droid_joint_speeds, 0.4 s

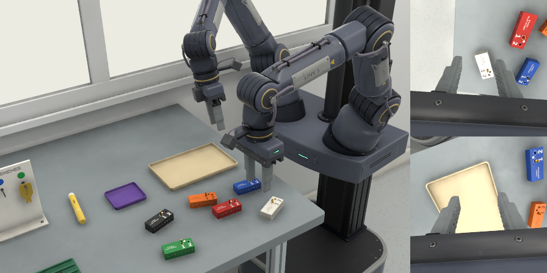R joints -13 29 15 92 -13 67 53, 442 -40 131, -7 22 -97, 36 92 18, 50. L joints -7 37 -5 67 -18 80 3, 557 237 135, -4 0 -100, -6 -100 0, 44. Torso joints 410. Camera 1216 872 784, -54 -67 -50, -77 64 -3

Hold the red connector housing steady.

[0.01, 0.11, -0.02, 0.21, 0.46, -0.59, 0.58, 0.83, -0.18, 0.59, 0.06, -0.45, 0.00, 0.08, 0.08, 0.60, 0.000]
